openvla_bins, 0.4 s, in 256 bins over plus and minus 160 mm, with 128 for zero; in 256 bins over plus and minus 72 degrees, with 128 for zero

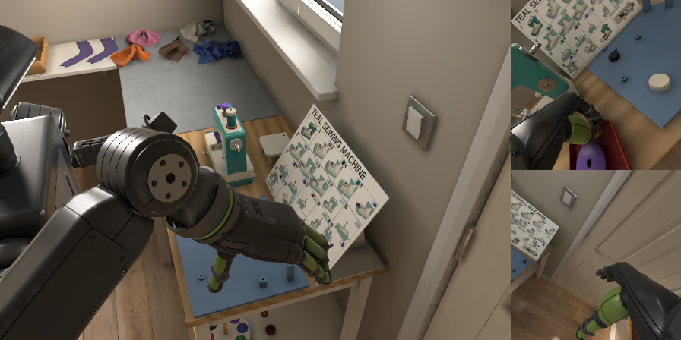R 11 119 509, 1 76 64, 96 -20 22, 96, tips 15 -12 123, 21 106 124, 4 106 125, -13 107 122, -28 104 102. L -203 66 1339, 0 77 64, -100 5 -6, 0, tips 15 -40 125, 24 -53 126, 7 -55 125, -10 -40 58, -21 -40 53. Base. Camera 930, -1 -77 -64

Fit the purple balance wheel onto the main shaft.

128 128 128 128 128 128 255 128 128 128 128 128 128 128 128 128 128 128 128 128 128 128 144 127 129 128 115 117 1 128 128 128 128 128 128 128 128 128 127 127 128 128 128 128 128 128 128
